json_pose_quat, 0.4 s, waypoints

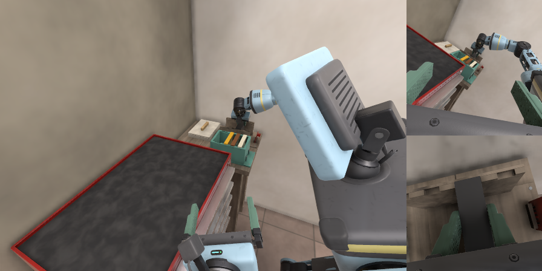R 478 -708 917, -4 -54 -84, -100 9 0, 36. L 402 171 1183, 22 -97 -7, -93 -23 28, 110. Base. Camera 352 419 1523, 28 -80 -53, -95 -33 -2
{"right": {"position": [0.478, -0.708, 0.917], "rotation": [0.208, 0.648, -0.707, 0.193], "gripper": 0.036}, "left": {"position": [0.402, 0.171, 1.183], "rotation": [0.496, 0.630, -0.371, 0.468], "gripper": 0.110}, "base": [0.000, 0.000, 0.000]}

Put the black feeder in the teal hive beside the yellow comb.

{"right": {"position": [0.478, -0.708, 0.986], "rotation": [0.208, 0.647, -0.707, 0.193], "gripper": 0.000}}
